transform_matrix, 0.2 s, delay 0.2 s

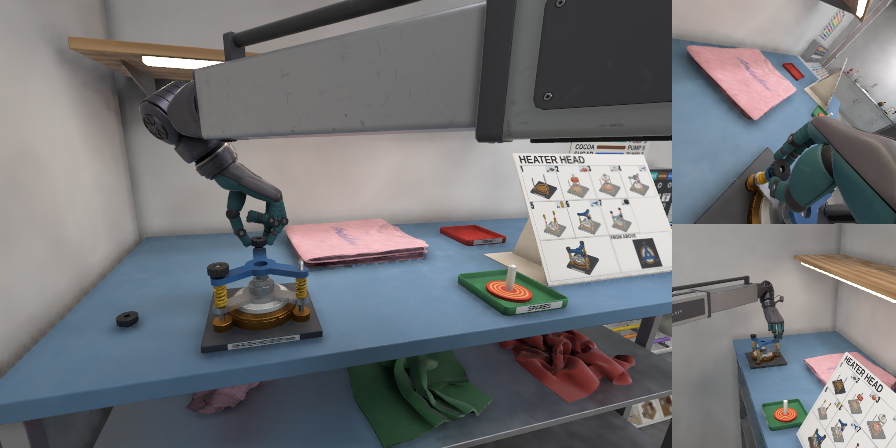R 612 455 118, -1 0 -100, 29 -96 0, 21, tips 15 28 122, 24 63 123, 6 65 122, -8 30 74, -17 31 65. Base. Camera 68 422 291, 95 -18 -26, -18 -98 2
matrix: 0.958 0.285 -0.007 0.612 0.285 -0.958 0.002 0.455 -0.006 -0.004 -1.000 0.118; gripper: 0.021; thumb: 0.015 0.028 0.122; index: 0.024 0.063 0.123; middle: 0.006 0.065 0.122; ring: -0.008 0.030 0.074; little: -0.017 0.031 0.065
base: 0.000 0.000 0.000

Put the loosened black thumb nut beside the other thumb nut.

matrix: 0.364 0.931 0.000 0.611 0.931 -0.364 0.005 0.456 0.004 -0.002 -1.000 0.118; gripper: 0.006; thumb: 0.017 0.045 0.116; index: 0.022 0.054 0.121; middle: 0.006 0.057 0.120; ring: -0.008 0.029 0.068; little: -0.016 0.030 0.060
